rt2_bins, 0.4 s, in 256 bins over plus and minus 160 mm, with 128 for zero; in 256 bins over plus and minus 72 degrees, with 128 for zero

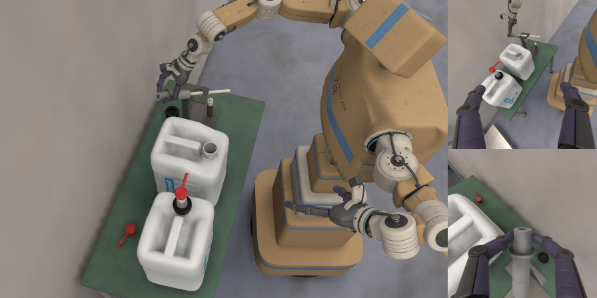R 653 -127 947, 53 22 -82, 45 -89 5, 27, tips 0 -21 146, 0 22 146. L 240 360 1194, 45 -62 -64, -89 -39 -25, 126, tips 0 75 146, 0 -74 147. Base. Camera 495 761 2072, -4 -51 -86, -100 0 4

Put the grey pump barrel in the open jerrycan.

0 119 123 148 131 123 127 231 128 128 128 128 128 128 128 128 128 128 128 128 0 128 128 128 128 128 128 128 128 128
